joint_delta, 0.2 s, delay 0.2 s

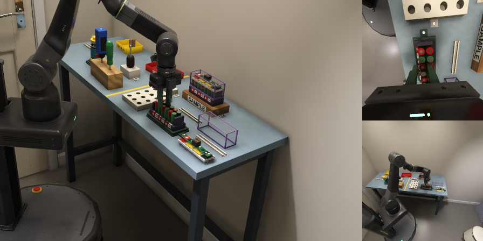R joints -1 33 86 0 61 51, 545 -60 88, 0 0 -100, 77 63 0, 25. Torso joints 414. Base. Camera 628 -1509 849, -1 87 -50, 100 5 7

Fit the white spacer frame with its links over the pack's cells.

R527505447500548473539 B500500500
